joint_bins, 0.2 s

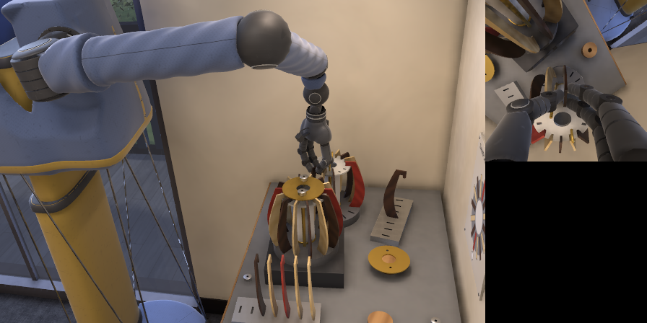R joints 99 11 -118 98 -60 7 40, 714 81 218, -3 6 -100, -72 69 6, 2, tips 0 -15 177, 15 11 178, -15 10 178. Torso joints 889. Base. Camera 779 -1311 1071, -19 84 -51, 98 16 -10

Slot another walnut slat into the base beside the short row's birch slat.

128 128 128 128 128 128 128 13 128 125 128 128 130 128 128 129 128 128 128 128 128
